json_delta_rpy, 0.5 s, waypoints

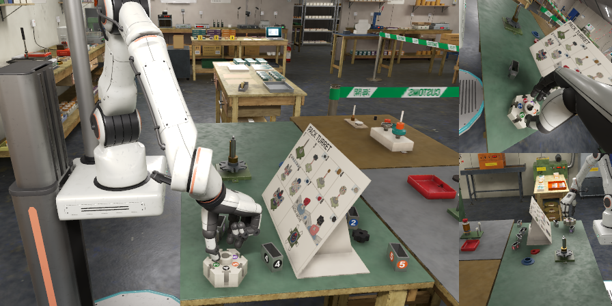R 346 -324 944, 0 0 -100, 68 73 0, 51, tips 21 30 176, 34 103 178, 9 102 178, -14 57 93, -30 56 84. Base. Camera 269 -1055 1489, 11 92 -38, 99 -11 1

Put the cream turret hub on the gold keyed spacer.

{"arm": {"position": {"x": -0.4, "y": 1.4, "z": -22.1}, "grip": 0.29, "thumb": {"thumb_x": 0.1, "thumb_y": 5.6, "thumb_z": 0.0}, "index": {"index_x": 0.0, "index_y": -6.2, "index_z": 0.0}, "middle": {"middle_x": 0.0, "middle_y": -5.2, "middle_z": 0.0}, "ring": {"ring_x": -0.1, "ring_y": 0.7, "ring_z": -0.6}, "little": {"little_x": 0.4, "little_y": 0.0, "little_z": -0.2}}}
